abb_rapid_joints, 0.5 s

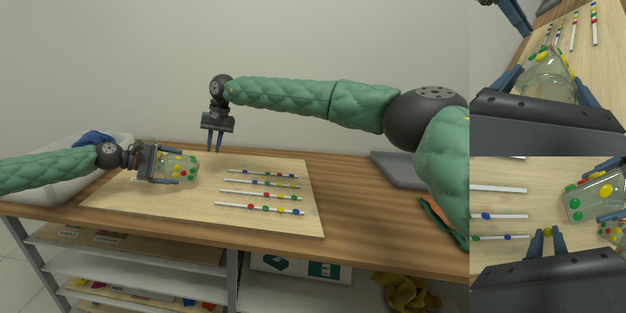R joints 105 -3 -96 68 -65 82 -135, 782 321 950, -11 17 -98, -41 89 20, 19. L joints 109 88 -114 117 145 -29 72, 699 425 900, 55 -76 -34, -72 -22 -66, 100. Torso joints 475. Camera 149 36 1264, 85 27 -45, 31 -95 0
T_ROB_R: MoveAbsJ [104.5,-2.9,-95.6,68.2,-65.4,82.3,-135.3], vmax, fine, tool0;
T_ROB_R: g_MoveTo 19.3;
T_ROB_L: MoveAbsJ [108.8,88.4,-114.3,116.9,144.7,-28.8,72.0], vmax, fine, tool0;
T_ROB_L: g_MoveTo 99.8;
Set_torso [474.9];

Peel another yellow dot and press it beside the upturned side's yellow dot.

T_ROB_R: MoveAbsJ [102.6,-9.1,-91.0,65.1,-62.2,80.1,-141.6], vmax, fine, tool0;
T_ROB_R: g_MoveTo 0.4;
T_ROB_L: MoveAbsJ [108.8,88.4,-114.2,117.0,144.9,-28.7,71.9], vmax, fine, tool0;
T_ROB_L: g_MoveTo 89.7;
